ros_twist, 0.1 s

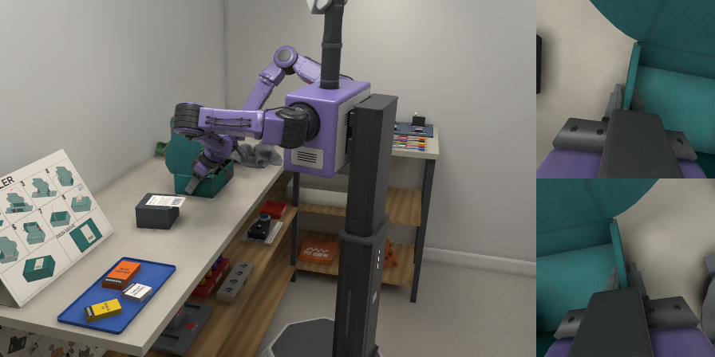R 566 -102 26, 54 4 -84, 19 -98 7, 16. L 518 122 28, 50 18 -84, 23 -97 -7, 16. Base. Camera -543 1547 768, 43 -82 -37, -88 -47 1

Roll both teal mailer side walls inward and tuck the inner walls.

right_twist: {linear: {x: 0.000, y: 0.000, z: 0.000}, angular: {x: 0.00, y: 0.00, z: 0.00}}
right_gripper: {position: 0.014}
left_twist: {linear: {x: -0.003, y: 0.000, z: -0.004}, angular: {x: 0.02, y: -0.03, z: 0.02}}
left_gripper: {position: 0.014}
cmd_vel: {linear: {x: 0.000, y: 0.000}, angular: {z: 0.00}}
